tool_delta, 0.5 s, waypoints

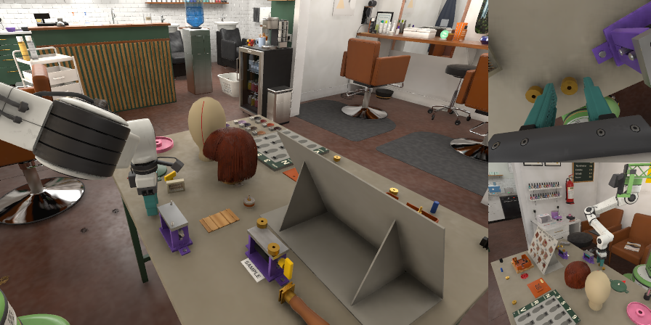R -262 520 671, 0 100 0, 24 0 -97, 42. Base. Camera 550, 0 49 87, 100 -1 0

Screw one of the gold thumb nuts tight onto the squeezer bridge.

R500500515500500500494 B500500500
